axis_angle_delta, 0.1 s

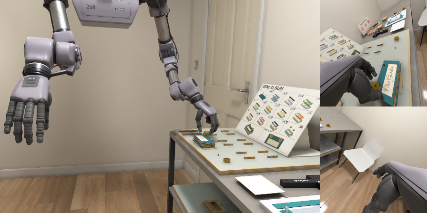R 606 -172 991, 0 0 -100, 100 0 0, 96, tips 15 -12 123, 26 105 124, 5 106 125, -16 106 122, -40 102 103. L 200 443 874, 0 0 -100, -73 -69 0, 36, tips 15 -21 125, 23 -72 125, 5 -72 125, -11 -40 66, -27 -38 59. Base. Camera 1258 -31 1154, -96 23 -15, 23 97 3

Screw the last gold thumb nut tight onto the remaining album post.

right position: 0.1 0.0 0.0
left position: 3.8 -0.4 1.0; rotation: 0.00 0.00 1.00 8.0; gripper: 3.6; thumb: 0.0 0.0 0.0; index: 0.0 0.0 0.0; middle: 0.0 0.0 0.0; ring: 0.0 0.0 0.1; little: 0.0 0.0 0.0
base: 0.0 0.0 0.0
